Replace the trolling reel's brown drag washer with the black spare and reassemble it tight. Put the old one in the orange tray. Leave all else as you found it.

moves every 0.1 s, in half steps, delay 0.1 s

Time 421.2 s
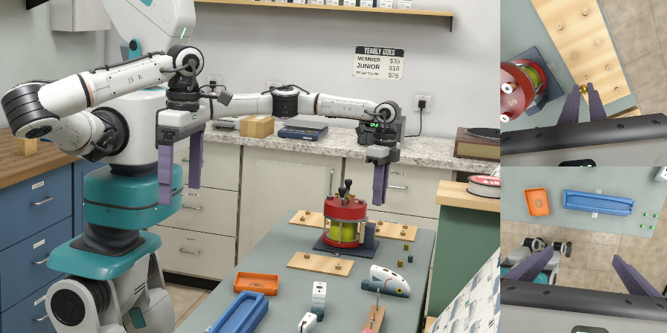C514 R471601591500600500468500405128e406557563 L601641740500600500550500587017e530576766

L466418461500394500500e492456509
L460426452499394502500e491458503
L454436446499394502500
L450446441499396502500
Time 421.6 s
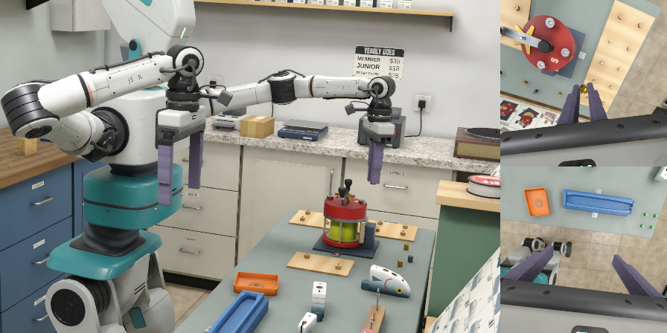C514 R471601591500600500468500405128e406557563 L595625732501600500482500598017e528566768

L447458436499398502500e490460493
L443468434499398502500e491458489
L445478435499402502500
L448490437499410502500
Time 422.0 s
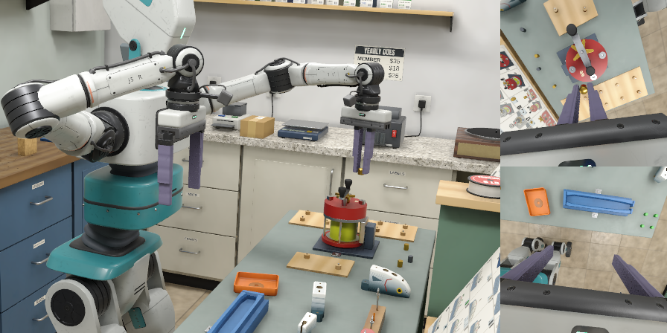C514 R471601591500600500468500405128e406557563 L581614717501600500413501548017e526557767

L455502444499428502500
L463508454499448502500
L475516469499470502500
L487524484
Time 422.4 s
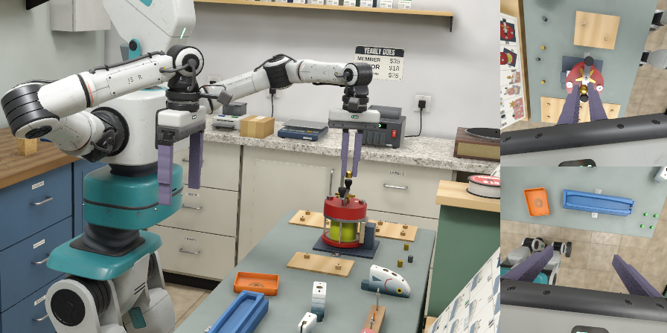C514 R471601591500600500468500405128e406557563 L572615705500600500400500502017e525554764

L494528494500498500500
L498524499
L500520500
L500520500
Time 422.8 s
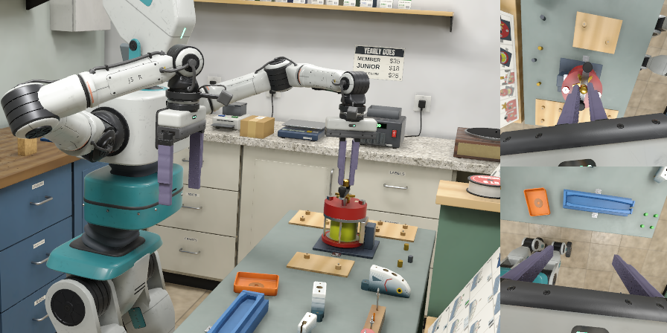C514 R471601591500600500468500405128e406557563 L571620704500600500400500499017e526556764

L500518500
L502516501
L500510500
hold
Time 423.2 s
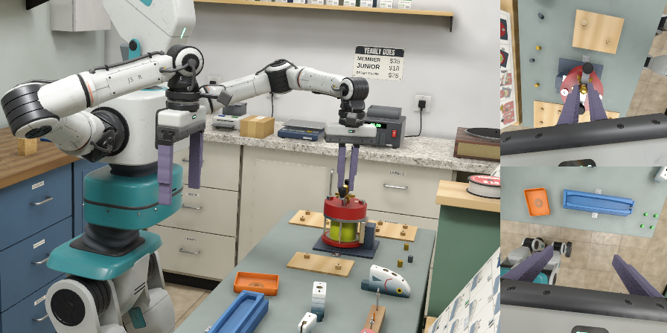C514 R471601591500600500468500405128e406557563 L571624704500600500400500499017e526557765

hold
L500506500500548500500
L500506500500598500500
L500506500500614500500
L500506500500616500500e504506498
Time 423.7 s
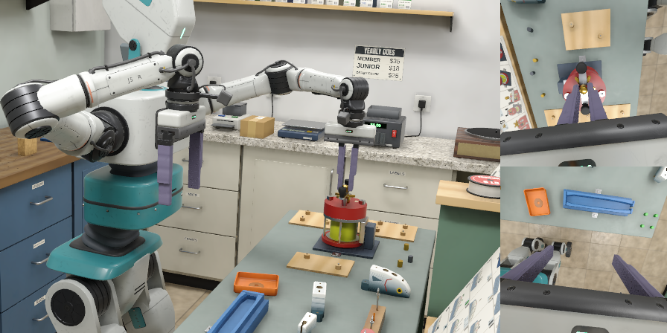C514 R471601591500600500468500405128e406557563 L571624704500600500403500524017e527559765

L501506498500618500500
L501506498500618500500
L500506500500616500500
L500506500500616500500
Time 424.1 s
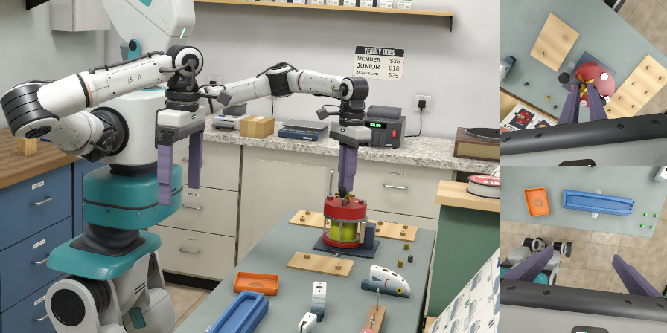C514 R471601591500600500468500405128e406557563 L571624704500600500467500595017e527560765

L501506498500618500500
L501506498500618500500
L501506498500616500500
L501506498500616500500e501506503
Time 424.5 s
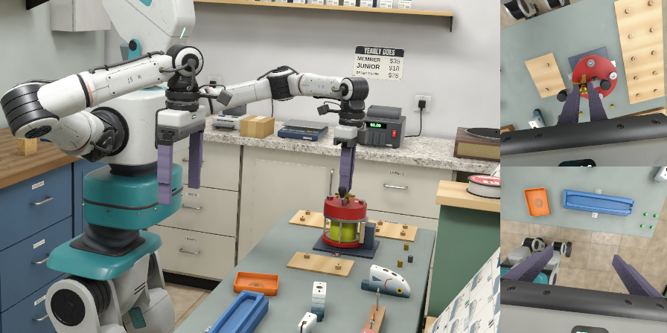C514 R471601591500600500468500405128e406557563 L571624704500600500553500585017e528563765

L501506498500616500500
L501506498500618500500
L501506498500618500500
L501506498500616500500
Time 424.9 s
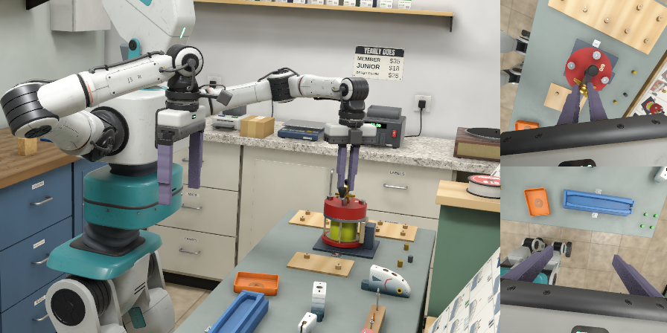C514 R471601591500600500468500405128e406557563 L571624704500600500599500513017e528565765

L501506498500616500500
L501506498500616500500e501502498
L501506498500618500500
L501506498500618500500
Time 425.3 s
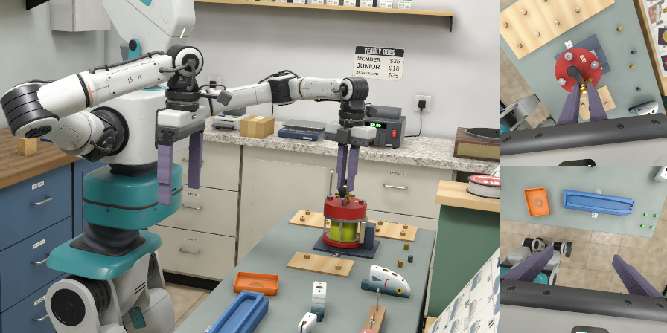C514 R471601591500600500468500405128e406557563 L571624704500600500574500432017e529566765

L501506498500616500500
L501506498500616500500
L500506500500616500500
L500506500500608500510
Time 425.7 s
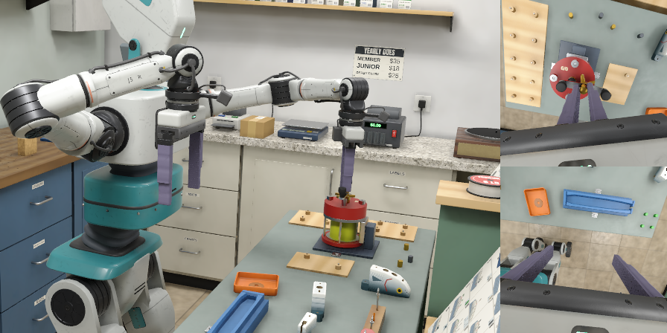C514 R471601591500600500468500405128e406557563 L571624704500600500494500400017e529568765

L500506500500568500500
L501506498500526500500
hold
L500504500
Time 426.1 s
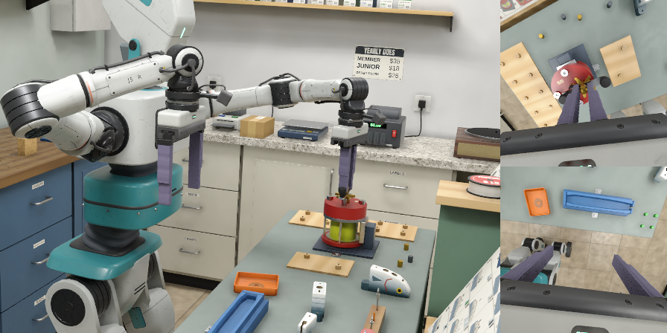C514 R471601591500600500468500405128e406557563 L571624704500600500445500416017e529569765

hold
hold
hold
L500498500500450500500
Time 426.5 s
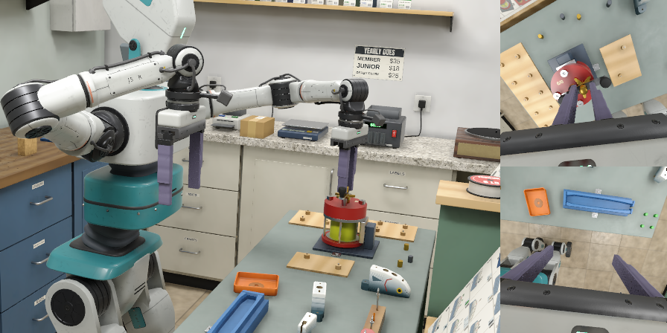C514 R471601591500600500468500405128e406557563 L571625704500600500445500417027e529569766

L500496500500402500500e498488499
L500496500500386500500
L501498498500384500500
L500502500500384500500
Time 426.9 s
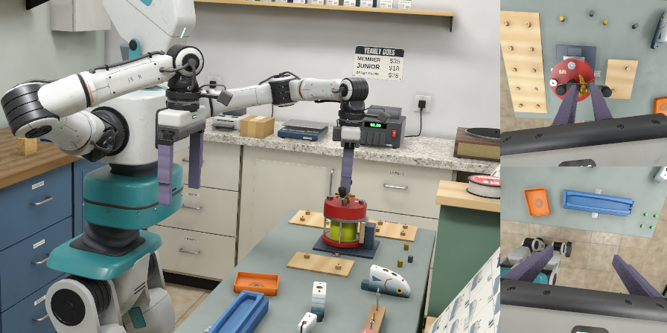C514 R471601591500600500468500405128e406557563 L571624704500600500489500401027e529567766

L500500500500386500500
L500500500500386500500e497490501
L500500500500384500500
L500500500498384499500
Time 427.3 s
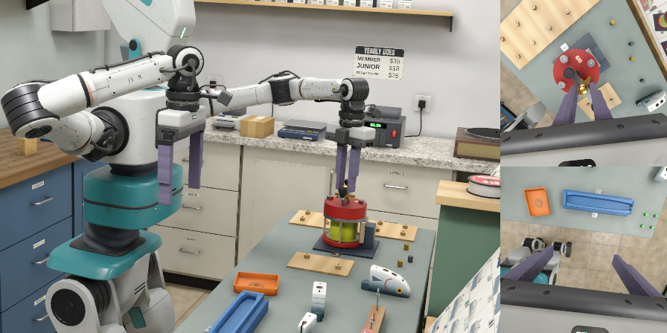C514 R471601591500600500468500405128e406557563 L571624704500600500570500428027e529566765

L500500500498386499500
L500500500500386500500
L500500500500384500500e498486496
L500500500500384500500
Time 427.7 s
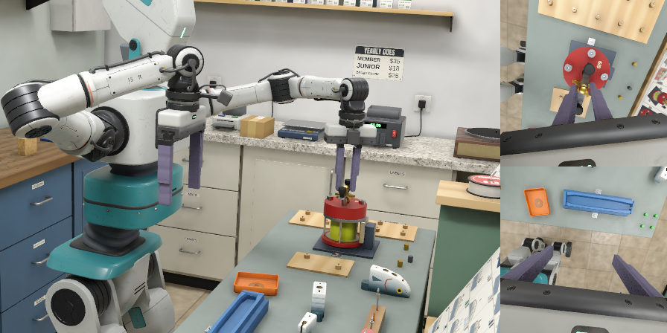C514 R471601591500600500468500405128e406557563 L571624704500600500598500520027e529565765

L500498500500386500500
L500500500500386500500
L500500500500384500500
L500500500500384500500
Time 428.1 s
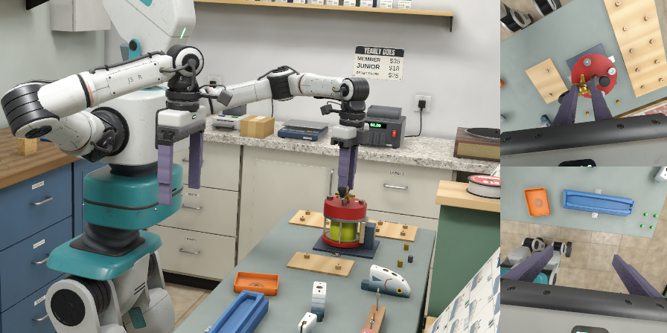C514 R471601591500600500468500405128e406557563 L571624704500600500547500588027e528563765

L500500500500386500500
L500500500500386500500e496486499
L500500500501384498500
L500500500501384498500
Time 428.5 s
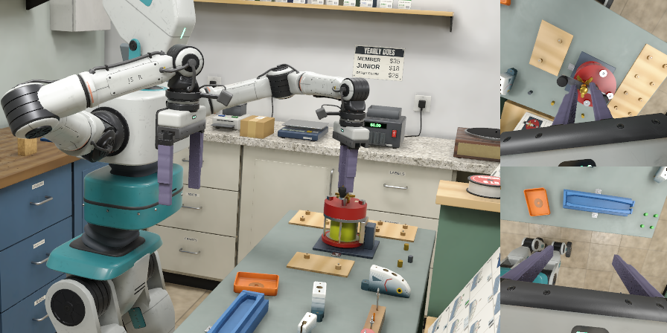C514 R471601591500600500468500405128e406557563 L571624704500600500461500592027e527561765

L498500499500386500500
L500500500500386500500
L500500500500392500481
L500500500500434500500
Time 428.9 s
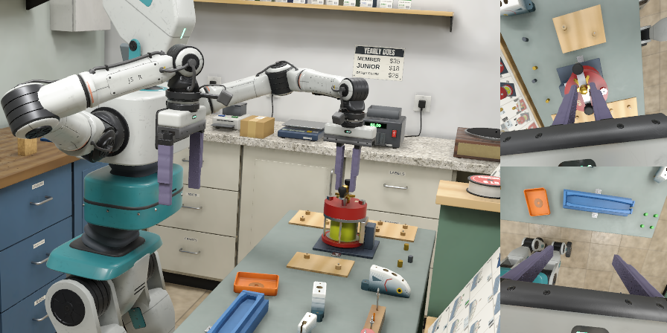C514 R471601591500600500468500405128e406557563 L571624704500600500408500539027e527558765

L500500500500478500500
hold
hold
hold
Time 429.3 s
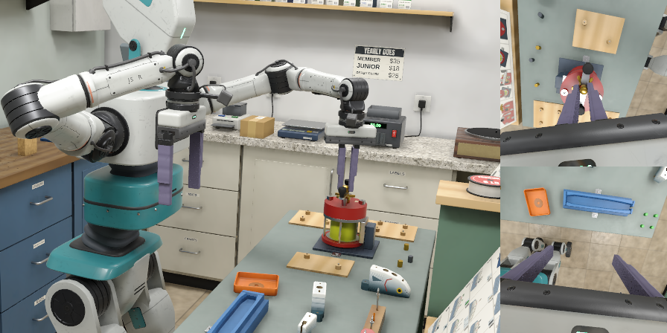C514 R471601591500600500468500405128e406557563 L571624704500600500400500499017e526558765

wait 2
L500500500500550500500
L500500500499598502500e502504501
L500500500499614502500
L500500500500614500500
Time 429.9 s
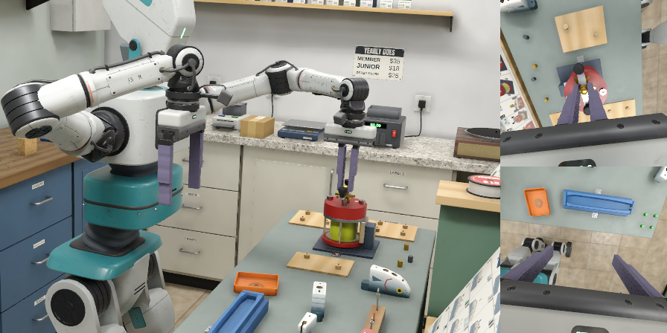C514 R471601591500600500468500405128e406557563 L571624704500600500411500545017e527558765

L500500500500614500500
L500500500500616500500
L501500498500616500500
L501500498500614500500
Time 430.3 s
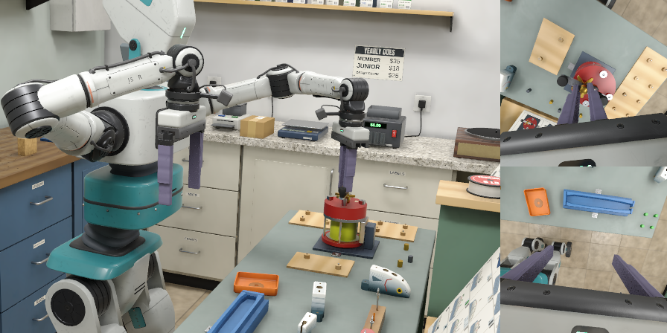C514 R471601591500600500468500405128e406557563 L571624704500600500479500598017e527561765

L501500498500614500500
L501500498500616500500e501502498
L501500498500616500500
L501500498500616500500
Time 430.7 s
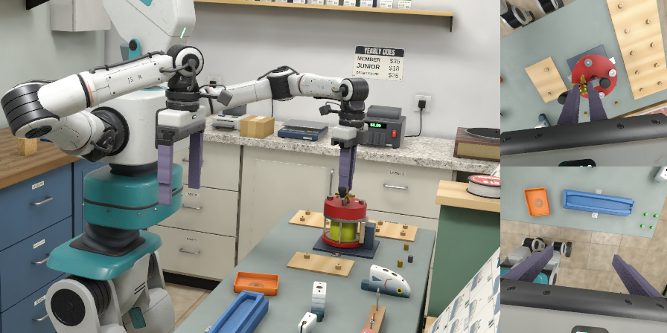C514 R471601591500600500468500405128e406557563 L571624704500600500562500579017e528563765

L501500498500616500500
L501500498500614500500
L501500498500614500500
L501500498500616500500
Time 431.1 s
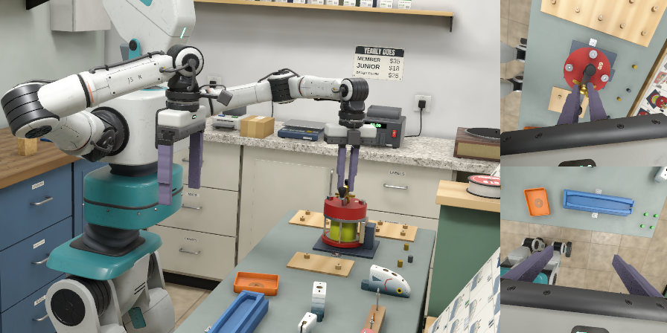C514 R471601591500600500468500405128e406557563 L571624704500600500600500502017e528565765

L499500497500616500500
L499500497500616500500e500500500
L499500497499616502500
L499500497500616500500
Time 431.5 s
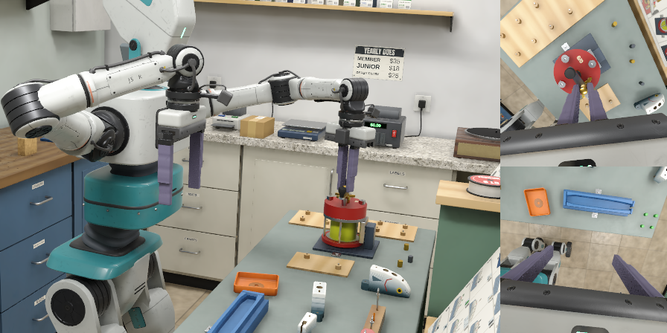C514 R471601591500600500468500405128e406557563 L571624704500600500565500424017e529566766

L499500497500614500500
L498500499500614500500
L498500499500616500500
L498500499500608500510
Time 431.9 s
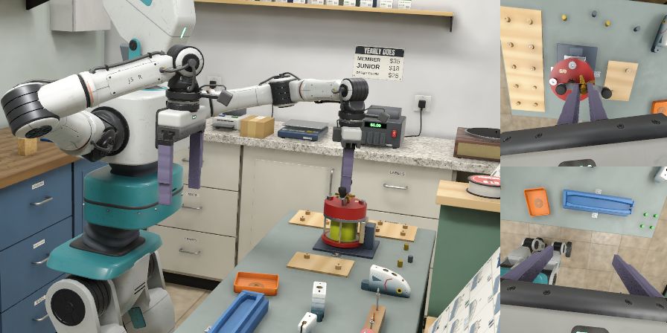C514 R471601591500600500468500405128e406557563 L571624704500600500482500402017e529568766

L498500499500566500500
L500500500500522500500
hold
L500500500500500500500
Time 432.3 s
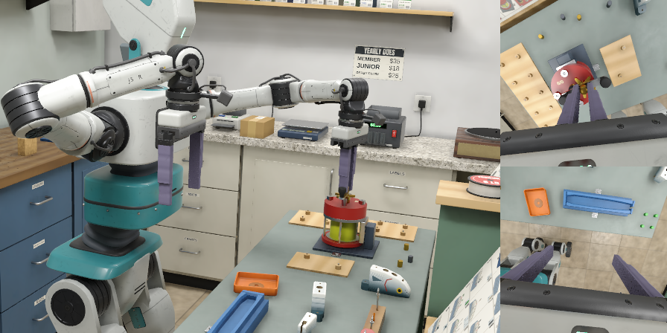C514 R471601591500600500468500405128e406557563 L571624704500600500445500417021e529569766

hold
L500500500
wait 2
L500500500500450500500e498490499
L500500500500402500500
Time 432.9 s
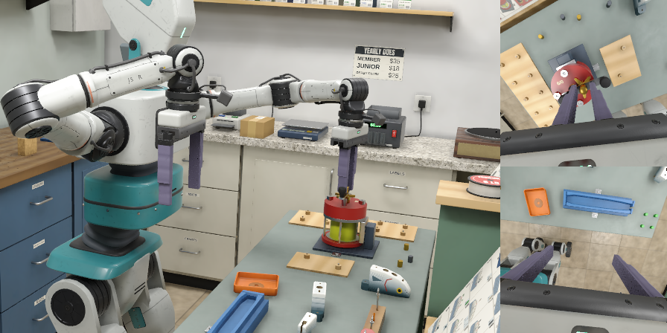C514 R471601591500600500468500405128e406557563 L571624704500600500449500414027e529569766

L500498500500386500500
L500500500499386502500
L500500500500384500500
L500500500500384500500
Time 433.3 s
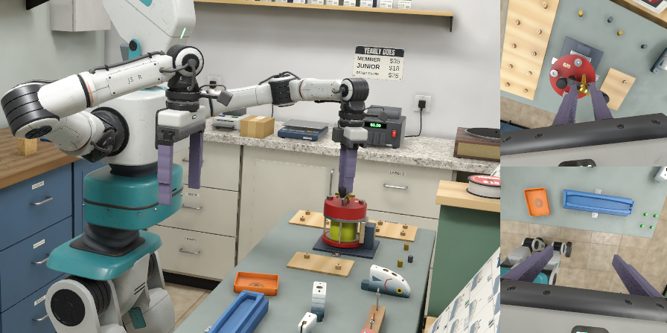C514 R471601591500600500468500405128e406557563 L571624704500600500533500405027e529567765

L500500500500386500500
L502500501500386500500e497488501
L500500500500384500500
L498500499500384500500
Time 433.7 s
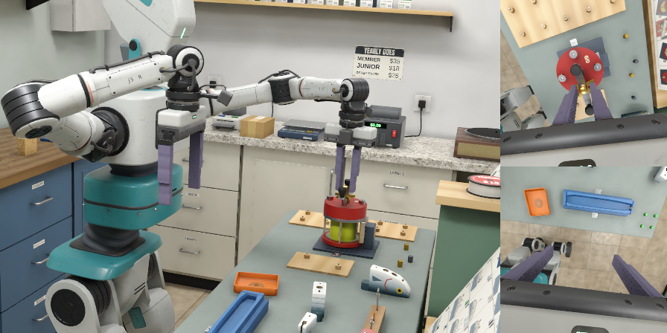C514 R471601591500600500468500405128e406557563 L571624704500600500594500465027e529566765

L500500500500386500500
L500500500500386500500
L500500500500384500500
L500500500500384500500e496488502
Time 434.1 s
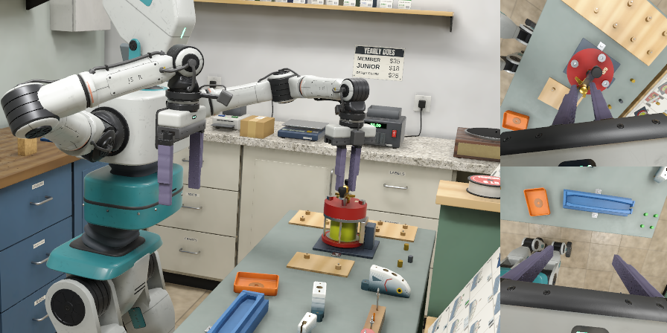C514 R471601591500600500468500405128e406557563 L571624704499600500586500551027e528565765

L500500500501384498500
L500500500501386498500
L500500500500386500500
L500500500500384500500
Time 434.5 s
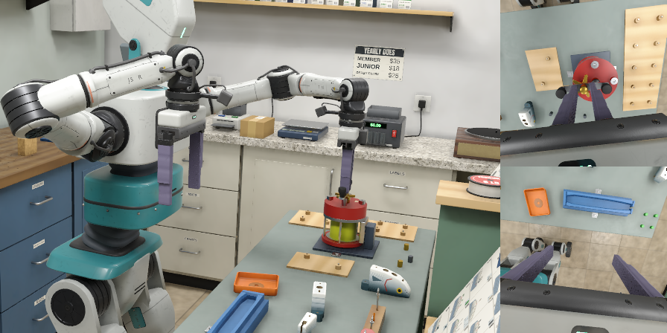C514 R471601591500600500468500405128e406557563 L571624704500600500516500599027e528562765

L500500500500384500500e496486499
L500500500500386500500
L500498500500386500500
L500500500500384500500
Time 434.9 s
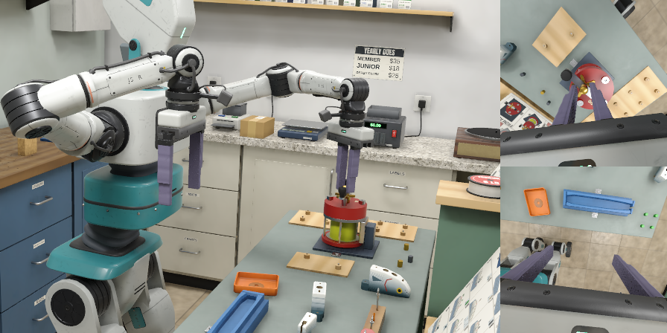C514 R471601591500600500468500405128e406557563 L571624704500600500433500575027e527560765

L500500500500384500500
L500500500500394500481
L500500500500434500500
hold
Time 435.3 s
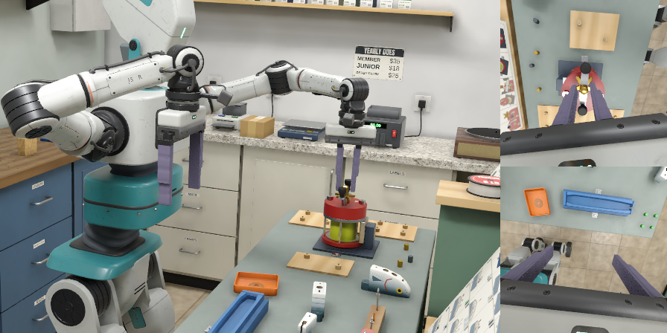C514 R471601591500600500468500405128e406557563 L571624704500600500400500503027e527558765

hold
hold
hold
hold
hold
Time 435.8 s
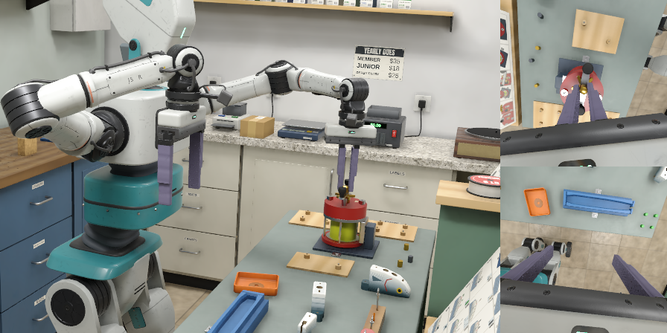C514 R471601591500600500468500405128e406557563 L571624704500600500400500499017e527558765

L500500500500548500500
L500500500500598500500e503506499
L500500500500614500500
L500500500500614500500
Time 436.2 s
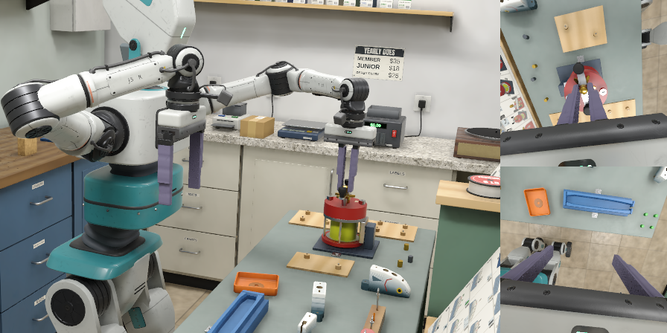C514 R471601591500600500468500405128e406557563 L571624704500600500411500545017e527559765

L500500500500614500500
L500500500500616500500
L500500500500616500500
L500500500500616500500e500502500
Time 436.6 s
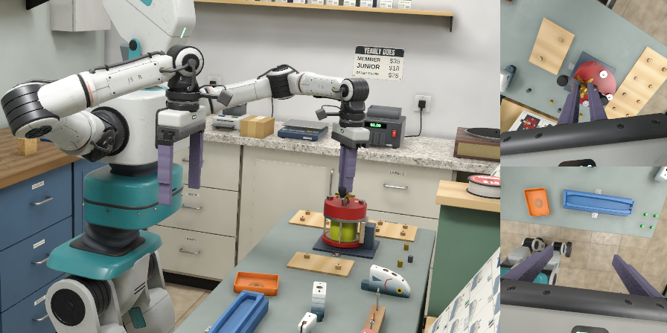C514 R471601591500600500468500405128e406557563 L571624704500600500479500598017e528562765

L500500500500614500500
L500500500500614500500
L500500500500616500500
L500500500500616500500
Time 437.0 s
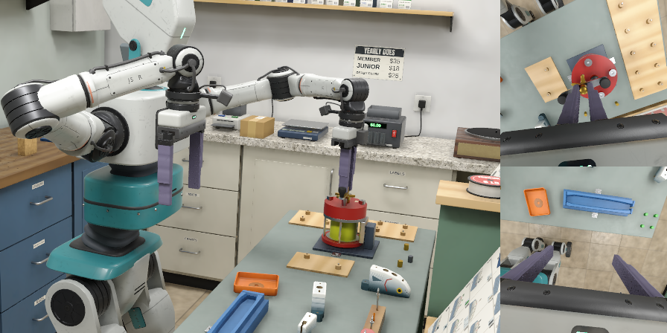C514 R471601591500600500468500405128e406557563 L571624704500600500562500579017e528563765

L501500498500616500500
L501500498500614500500
L500500500500614500500
L500500500500616500500e502504501
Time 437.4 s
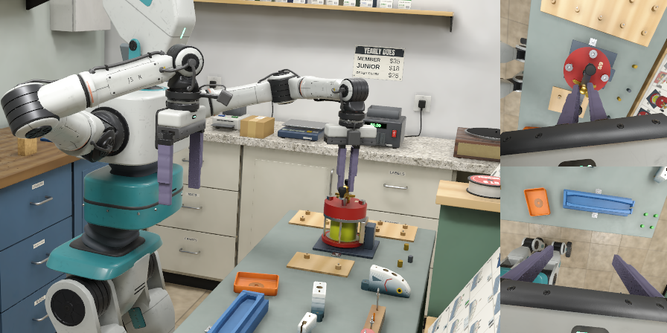C514 R471601591500600500468500405128e406557563 L571624704500600500600500502017e529565765

L500500500500616500500
L501500498500614500500
L501500498500614500500
L500500500500616500500
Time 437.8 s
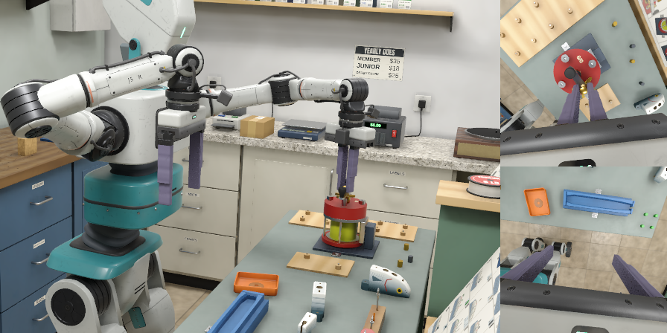C514 R471601591500600500468500405128e406557563 L571624704500600500565500424017e529567766

L500500500500616500500e501500498
L500500500500616500500
L500500500500616500500
L500500500500606500510
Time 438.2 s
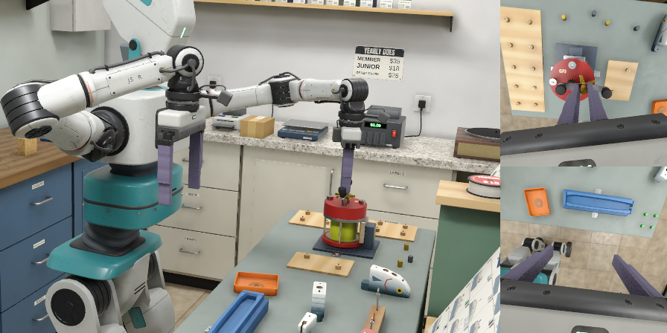C514 R471601591500600500468500405128e406557563 L571624704500600500482500402017e529568766

L500500500500566500500
hold
hold
L500500500500500500500
